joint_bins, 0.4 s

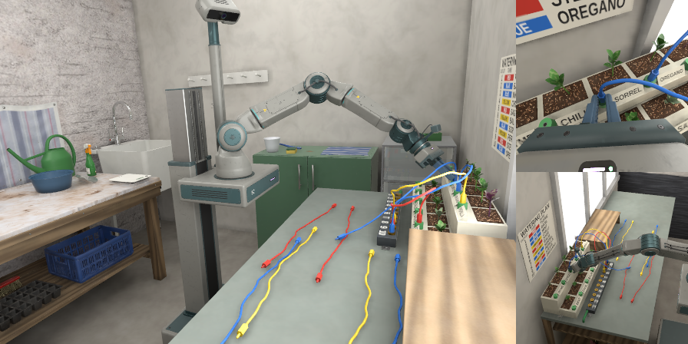R joints -33 60 -33 73 -20 13 64, 833 109 161, 72 -25 -64, -34 -94 -1, 13. Torso joints 519. Base. Camera 718 -1150 472, -42 88 -23, 91 42 -6

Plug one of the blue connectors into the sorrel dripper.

128 129 128 128 128 127 128 56 128 128 128 128
